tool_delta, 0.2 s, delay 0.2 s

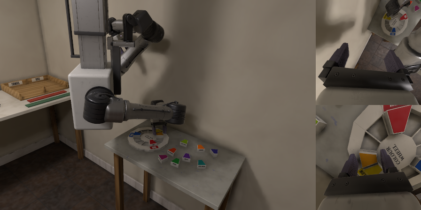R 49 707 1162, 13 92 -36, -94 0 -34, 59. L -204 237 1391, 50 87 1, -29 18 -94, 94. Base. Camera 1534, 2 41 91, 100 -5 0

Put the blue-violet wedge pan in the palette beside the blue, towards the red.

R540472470511486488500 L500500500 B500500500
